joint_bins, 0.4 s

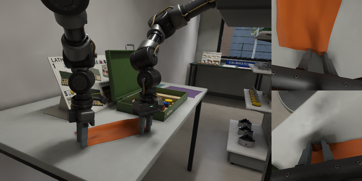R joints 64 0 -125 86 -54 -23 18, 361 -43 13, 0 0 -100, 37 93 0, 26. L joints 69 12 -125 69 -47 -6 30, 501 165 13, 0 0 -100, -86 51 0, 32. Torso joints 945. Base. Camera 67 647 348, 44 -87 -23, -88 -46 7

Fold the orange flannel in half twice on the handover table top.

128 129 128 129 129 127 128 52 128 128 128 128 128 128 128 62 128 128 128 128
